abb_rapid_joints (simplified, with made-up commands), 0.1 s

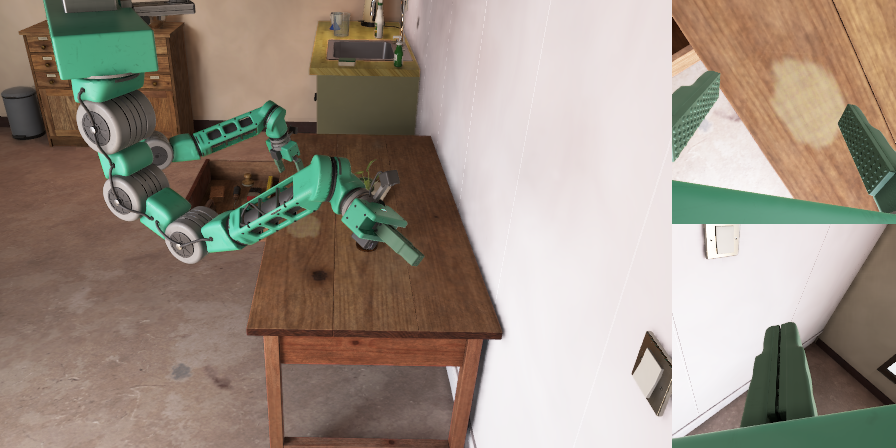R joints 51 8 43 76 133 68 -26, 373 -842 1243, 25 -93 -26, -80 -35 49, 0. L joints -1 -2 41 66 140 104 -11, 574 253 906, 32 12 -94, 35 -94 0, 104. Torso joints 354. Base. Camera -89 -1485 1753, 38 78 -49, 90 -43 1
T_ROB_R: MoveAbsJ [50.5,8.1,43.3,76.4,133.1,67.7,-25.8], v10, fine, tool0;
T_ROB_R: g_MoveTo 0.0;
T_ROB_L: MoveAbsJ [-1.4,-2.5,41.3,66.2,139.8,104.2,-11.4], v10, fine, tool0;
T_ROB_L: g_MoveTo 104.0;
Set_torso [354.0];
Set_base [0.0,0.0,0.0];

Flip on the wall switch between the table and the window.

T_ROB_R: MoveAbsJ [50.6,8.2,43.3,76.4,133.3,67.7,-26.0], v300, fine, tool0;
T_ROB_R: g_MoveTo 0.4;
T_ROB_L: MoveAbsJ [-1.5,-2.5,41.3,66.2,139.6,104.2,-11.3], v200, fine, tool0;
Set_base [-15.8,-55.9,3.5];
